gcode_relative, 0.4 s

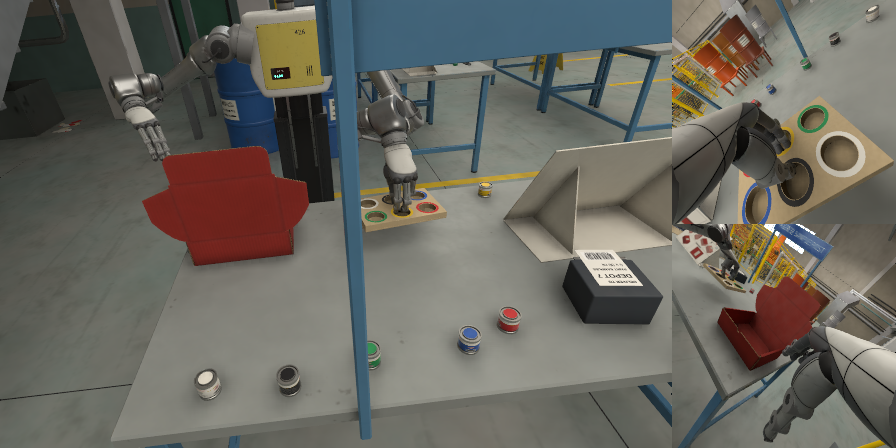R 497 -404 1002, 23 13 -97, 84 48 26, 104, tips 9 -10 133, 25 110 136, 6 112 135, -12 113 132. L 760 242 901, 1 1 -100, -99 -14 -1, 20, tips 16 -32 134, 25 -68 135, 7 -68 136, -11 -46 60. Base. Camera 1621 50 1409, -84 3 -54, 8 99 -8

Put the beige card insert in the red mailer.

T1 G91 G1 X0.1 Y-0.3 Z-0.2 A0.0 B0.0 C0.0 S103.5
T2 G91 G1 X-43.2 Y-84.0 Z11.1 A0.2 B0.0 C-5.0 S4.9
